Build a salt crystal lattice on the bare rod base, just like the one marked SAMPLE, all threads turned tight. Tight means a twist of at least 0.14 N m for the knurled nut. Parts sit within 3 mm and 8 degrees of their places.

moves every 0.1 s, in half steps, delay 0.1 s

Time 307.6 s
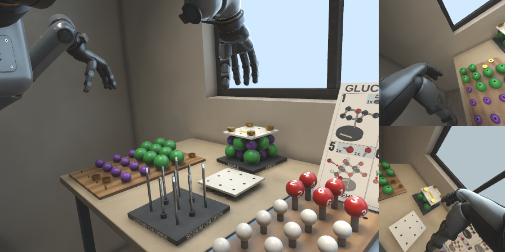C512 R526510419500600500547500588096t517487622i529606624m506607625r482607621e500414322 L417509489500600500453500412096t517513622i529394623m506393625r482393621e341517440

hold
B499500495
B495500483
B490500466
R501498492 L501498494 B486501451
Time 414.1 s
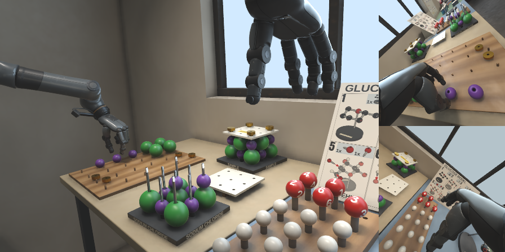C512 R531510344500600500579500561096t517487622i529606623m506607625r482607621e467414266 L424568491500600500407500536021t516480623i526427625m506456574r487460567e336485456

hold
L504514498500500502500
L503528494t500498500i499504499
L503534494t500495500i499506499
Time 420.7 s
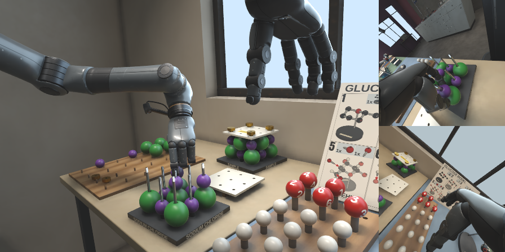C512 R531510344500600500579501561096t517487622i529606623m506607625r482607621e467414266 L487561409500600500490500599020t516479624i526429625m506455564r486457557e403498442

L498496500m500500506r500501505
L498482500t501500500i500499500m500500506r500501505
L494464505r500501504
L476454524m500500503r500501504e473480535
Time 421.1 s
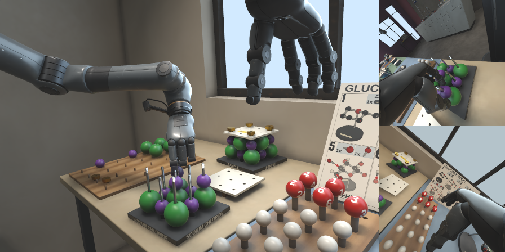C512 R531510344500600500579501561096t517487622i529606623m506607625r482607621e467414266 L487559409500600500490500599022t517480624i526428625m506456572r487459564e402497442

L454456544
L435478560500498500500m500500501
L426502569
L422516573500498502500
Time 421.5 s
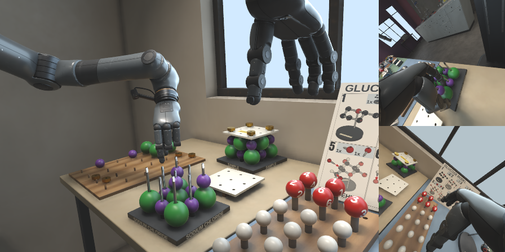C512 R531510344500600500579501561096t517487622i529606623m506607625r482607621e467414266 L476552419500600501489500599022t517480624i526427625m506456574r487460567e392494451

L422516573
L424516571500498500500
L422516573e428486520
L422514573e433480518
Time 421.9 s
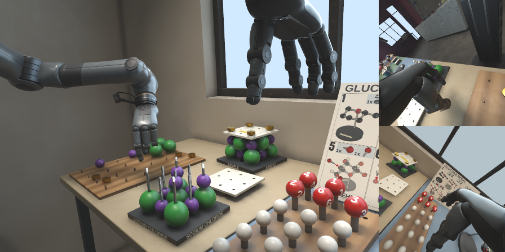C512 R531510344500600500579501561096t517487622i529606623m506607625r482607621e467414266 L460555434501600501487499599022t517480624i526427625m506456575r487460567e375494457

L422514573500498502500e437480514
L422516571e441482509
L422516573
L422516573500498500500
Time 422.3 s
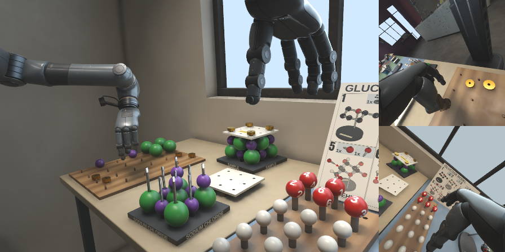C512 R531510344500600500579501561096t517487622i529606623m506607625r482607621e467414266 L443559450500600501486499599022t517480624i526427625m506456575r487460567e361490460

L424516573
L424516573
L424514573500498502500
L426514569
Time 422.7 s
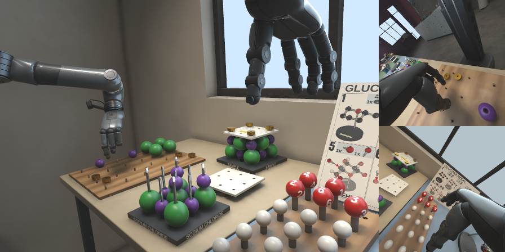C512 R531510344500600500579500561096t517487622i529606623m506607625r482607621e467414266 L426562466500600500485500599022t517480624i526427625m506456575r487460567e350486460

L431516564500498500500e478484500
L452522544
L474528524
L491520507
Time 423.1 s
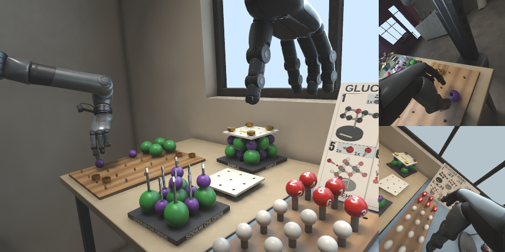C512 R531510344500600500579500561096t517487622i529606623m506607625r482607621e467414266 L413566477500600500484500599022t517480624i526427625m506456575r487460567e345484459

hold
hold
L500500500
L500502500
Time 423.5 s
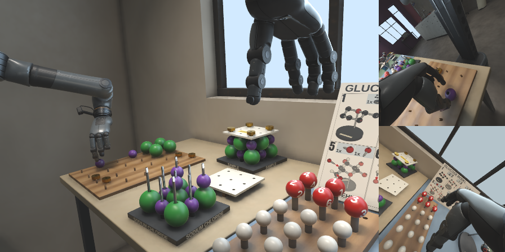C512 R531510344500600500579501561096t517487622i529606623m506607625r482607621e467414266 L413568478500600500484500599022t517480624i526427625m506456575r487460567e345485459

L500514500
L498524500t500497500i500503500
L498530500t500495500i500506500
L500528500
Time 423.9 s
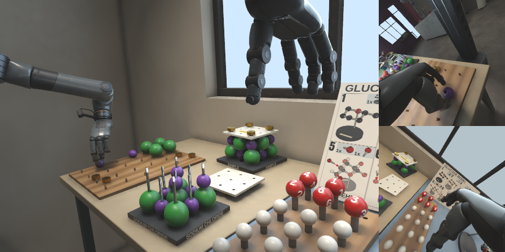C512 R531510344500600500579501561096t517487622i529606623m506607625r482607621e467414266 L413571478500600500484500599019t517479624i526429625m506456575r487460567e346486459

L500518498t500496500i500506500
Lt500499499i500503499
Lt501492498i499509497m500500498r500500498
Lt502486497i499513496m500500497r500500497
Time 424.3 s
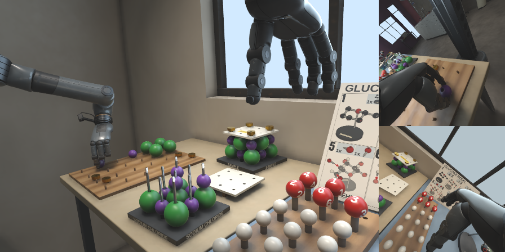C512 R531510344500600500579500561096t517487622i529606623m506607625r482607621e467414266 L413574478500600500484500599016t517477623i525433625m506456575r487460567e348488458

Lt502483497i499514496m500500497
Lm500500497r500500497
L500496500i499514496m500500497r500500497
L500482498t503485496m500500497r500500497
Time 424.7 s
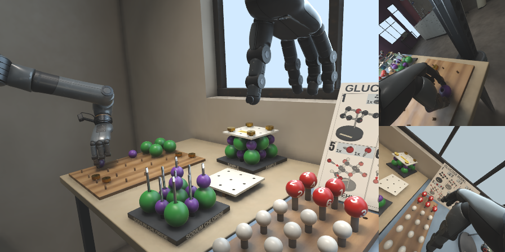C512 R531510344500600500579501561096t517487622i529606623m506607625r482607621e467414266 L413574478500600500484500599014t516475623i525434625m506456571r487460563e347488458

L503462494m500500497r500500497
L520450472
L538448448m500500497r500499497
L554456427
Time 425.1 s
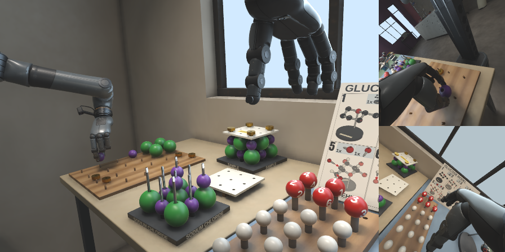C512 R531510344500600499579501561096t517487622i529606623m506607625r482607621e467414266 L416566474500600501484500599014t516475623i525434625m506456567r487459560e345485459

L561468418498502502500m500500497r500499498e514496505
L565474414
L565476414500502500500
L565476414t504485496m500499499r500499499
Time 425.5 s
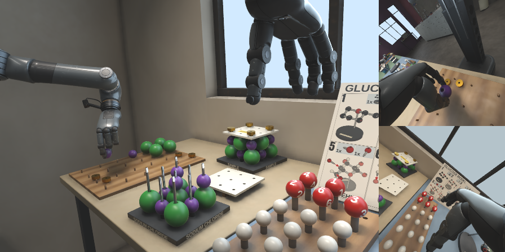C512 R531510344500600499579501561096t517487622i529606623m506607625r482607621e467414266 L429559457499600500485499599014t516475623i525434625m506456564r487458557e348484460

L564474412
R500500498 L564474412498502498500
L564474412e550514500
L564474412
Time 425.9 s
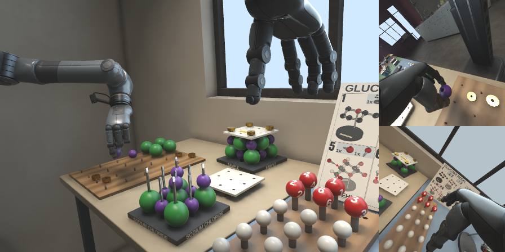C512 R531510344500600500579500561096t517487622i529606623m506607625r482607621e467414266 L443554438500600500486500599014t516475623i525434625m506455563r486457556e356488460

L565474414500502500500
L563476414
L562476412
L562474412
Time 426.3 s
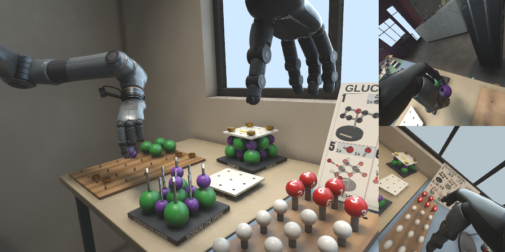C512 R531510344500600499579500561096t517487622i529606623m506607625r482607621e467414266 L457549419499600500487500599014t516475623i525434625m506455563r486457556e369492458

L563474414500502500500
L565474414
L564474412500502498500e580498471
L563474414
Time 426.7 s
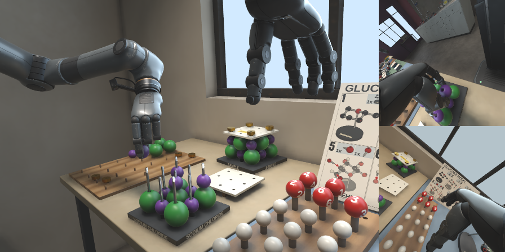C512 R531510344500600499579501561096t517487622i529606623m506607625r482607621e467414266 L471543400499600500488499599014t516475623i525434625m506455563r486457556e386494453

L563478414
L561486416
L556498425500502498500
L536518453
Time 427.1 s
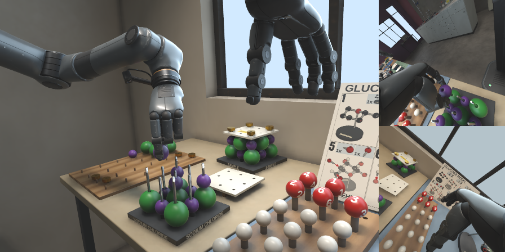C512 R531510344500600499579500561096t517487622i529606623m506607625r482607621e467414266 L484539382499600500489499599014t516475623i525434625m506455563r486457556e403494444

L514532479
L502524496
R496498504 L498510502
hold
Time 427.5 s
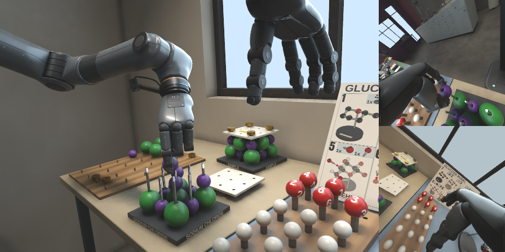C512 R531510344500600500579501561096t517487622i529606623m506607625r482607621e467414266 L488544377500600501489499599014t516475623i525434625m506455563r486457556e408495439

R500500498 L500500500
hold
hold
hold
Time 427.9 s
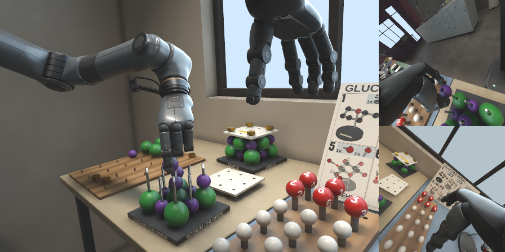C512 R531510344500600500579501561096t517487622i529606623m506607625r482607621e467414266 L488544378500600500489500599014t516475623i525434625m506455563r486457556e408495439

L502502500
L504504498
L504504496
L504504496498500500500
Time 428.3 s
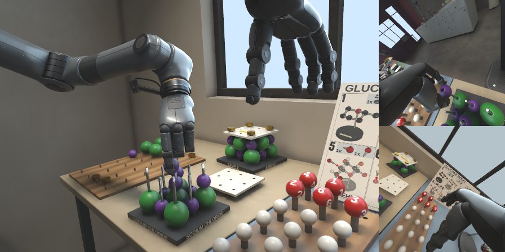C512 R531510344500600500579500561096t517487622i529606623m506607625r482607621e467414266 L488545377500600500489500599014t516475623i525434625m506455563r486457556e409495438

R500500500 L502508498
L500510502
L500512502
L500512500
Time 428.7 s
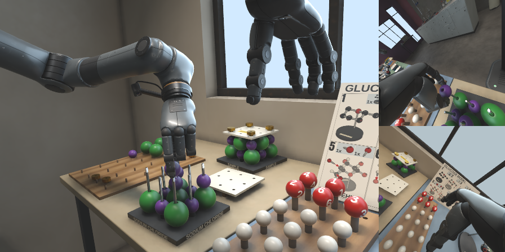C512 R531510344500600500579501561096t517487622i529606623m506607625r482607621e467414266 L489546377500600499489501599014t516475623i525434625m506455563r486457556e409496438

L500510498
L500508500
L500506500
hold
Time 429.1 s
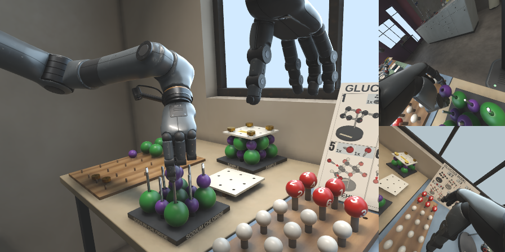C512 R531510344500600500579501561096t517487622i529606623m506607625r482607621e467414266 L489549377500600500490500599014t516475623i525434625m506455563r486457556e409497437

hold
hold
L500512500
L500526500
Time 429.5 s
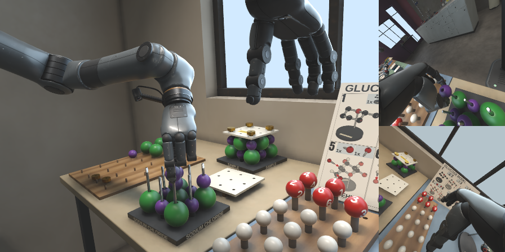C512 R531510344500600500579501561096t517487622i529606623m506607625r482607621e467414266 L489549377500600499490501599014t516475623i525434625m506455563r486457556e409497437

L500538500
L500546500t503489498i499511497
L500542500t501496499i500504499
L500528500t500501500i500499500
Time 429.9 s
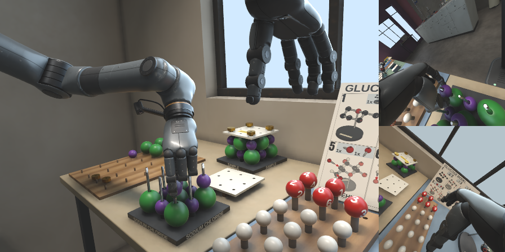C512 R531510344500600500579500561096t517487622i529606623m506607625r482607621e467414266 L489558377500600499490501599015t517476623i525434625m506455563r486457556e408500435

L498514500i500499500
L498506500t499501500i500498500
Lt500502500i500498500
Lt500503500i500497500
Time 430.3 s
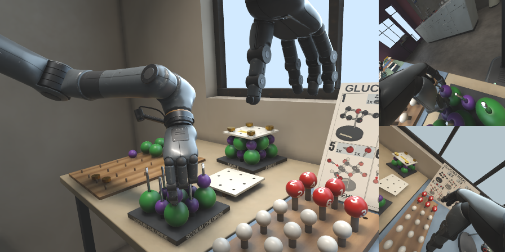C512 R531510344500600500579500561096t517487622i529606623m506607625r482607621e467414266 L489561377500600499490501599018t516478623i526431625m506455563r486457556e408501434

Li500497500m500500501
Lt500501500m500501505r500501505
L500496500m500502507
L500480502m500501508r500501505
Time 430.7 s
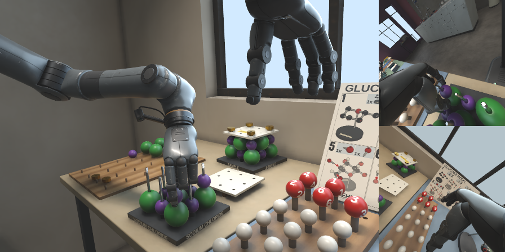C512 R531510344500600500579501561096t517487622i529606623m506607625r482607621e467414266 L489561377500600499490501599021t516480623i526428625m506456566r487458559e408501434

L498460504m500500506r500501505e501480516
L492438519m500499504r500501505
L485426537500498500500
L473444563500490502500m500500501
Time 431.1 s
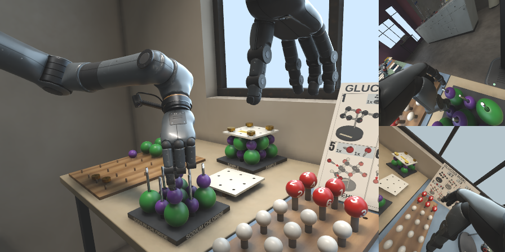C512 R531510344500600500579501561096t517487622i529606623m506607625r482607621e467414266 L488550380500600500489500599021t516480623i526428625m506456574r487459565e407498437

L465472583500484502500m500500501
L458498598500482502500
L459510600500482500500
L461518600500482500500
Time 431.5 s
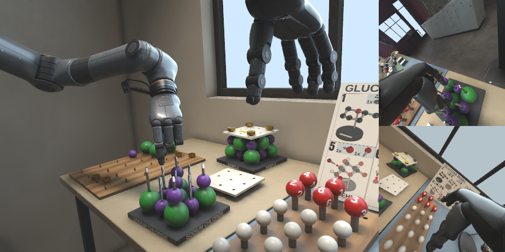C512 R531510344500600500579501561096t517487622i529606623m506607625r482607621e467414266 L480546398500600500478500598021t516480623i526428625m506456575r487459566e396495448

L460518598500484502500
L460518598500484502500e436488528
L459518602500484500500e438486526
L459520602500484500500e439488519
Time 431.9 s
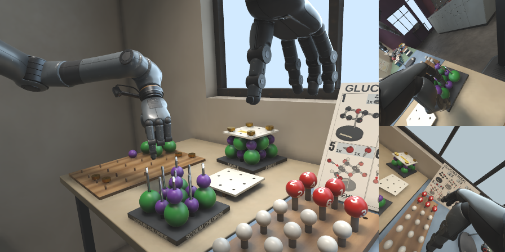C512 R531510344500600500579500561096t517487622i529606623m506607625r482607621e467414266 L471549419500600500466500594021t516480623i526428625m506456575r487459566e381494455

L459518600500484500500
L459518600500482500500
L459518600500484502500
L461518600502484502500
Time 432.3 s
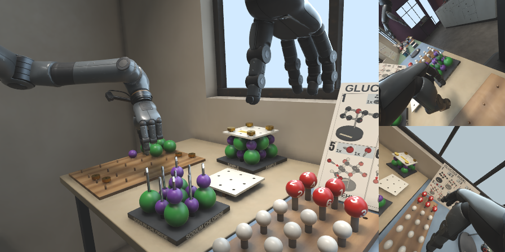C512 R531510344500600500579500561096t517487622i529606623m506607625r482607621e467414266 L462553441500600499454501589021t516480623i526428625m506456575r487459566e368492458

L461518600502484500500
L459520600500484500500
L457520602500482500500e478488506
L459518600500482500500
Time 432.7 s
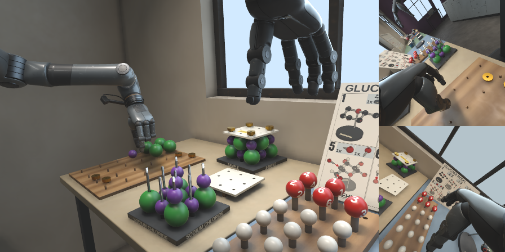C512 R531510344500600500579500561096t517487622i529606623m506607625r482607621e467414266 L453557462500600500444500583021t516480623i526428625m506456575r487459566e361491459

L459516600502484500500
L461518600502484500500
L461518600500484502500
L460518596500484502500
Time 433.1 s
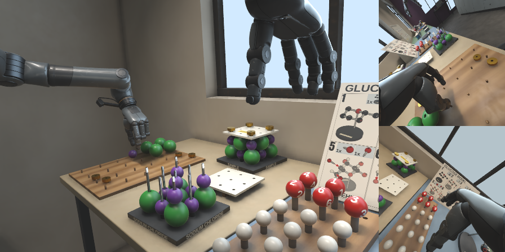C512 R531510344500600500579500561096t517487622i529606623m506607625r482607621e467414266 L444561484500600500434500575021t516480623i526428625m506456575r487459566e359489460

L465518585502484500500
L475522560502490500500
L487526531
L495518512
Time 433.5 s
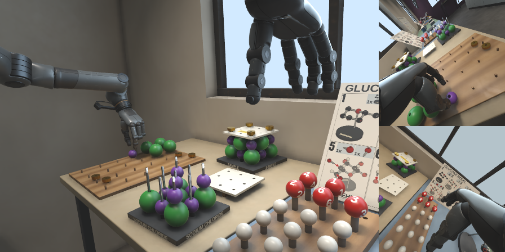C512 R531510344500600500579500561096t517487622i529606623m506607625r482607621e467414266 L437566500500600499427500569021t516480623i526428625m506456575r487459566e364490459

hold
hold
L500500498
L500502498500498500500
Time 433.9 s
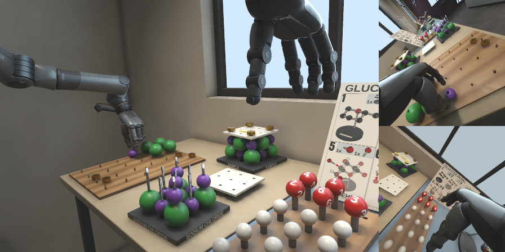C512 R531510344500600500579501561096t517487622i529606623m506607625r482607621e467414266 L437567501500600500428500569021t516480623i526428625m506456575r487459566e366491459

L502514498
L504526496t501498500i500503500
L504534496t500495500i499505500
L500530500i499505500
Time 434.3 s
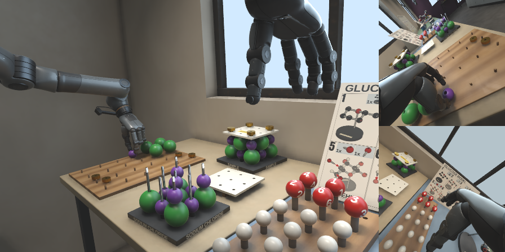C512 R531510344500600500579500561096t517487622i529606623m506607625r482607621e467414266 L438571500500600500427500568020t517479623i526429625m506456575r487459566e367493458

L500518500t500499500i500505500
Lt501501500i500505500
Lt501497500i500504499
L500502498t501489498i499508497m500500498r500500498
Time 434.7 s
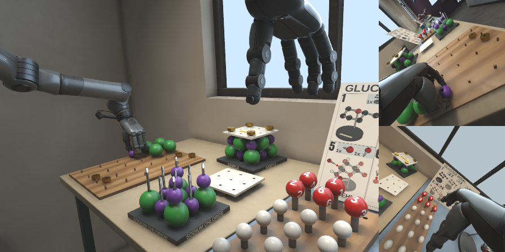C512 R531510344500600500579500561096t517487622i529606623m506607625r482607621e467414266 L438574500500600500427500568017t516479624i525434625m506456575r487459566e370494457

Lt501486498i499509497m500500497r500500497
Lt501491499i500504499
L500498500t502490498i500506498m500500497r500500497
L502482498t502488498i499509498m500500497r500500497e487486507
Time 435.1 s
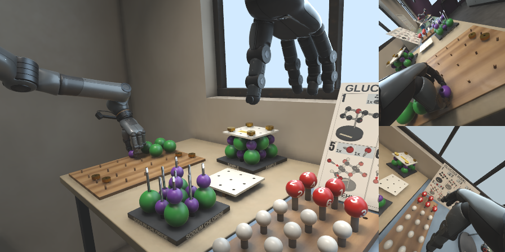C512 R531510344500600500579500561096t517487622i529606623m506607625r482607621e467414266 L437574500500600500427500568015t516477624i525435625m506456572r487459563e370494457

L503464494t502490498i499508498m500500497
L510450473500504500500t502492499i500506499m500500497r500500497
L515448444500510500500t502493499i500505499m500500497
L523456420500516500500m500500497r500499497
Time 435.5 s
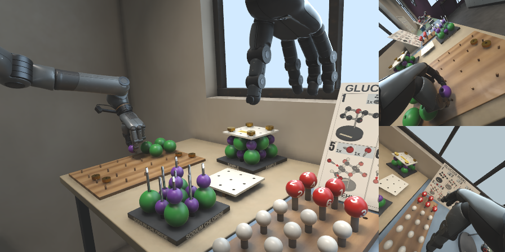C512 R531510344500600499579501561096t517487622i529606623m506607625r482607621e467414266 L439567496500600500429500570015t516477624i525434625m506456568r487459560e364491459

L528470405500518500500t501492498i499508497m500500497
L531476399498520500500t501490498i499509497m500500497
L533478399498520500500t501488498i499511497m500499498r500499499
R500500502 L531476399498518500500t502487497i499512497e498494502
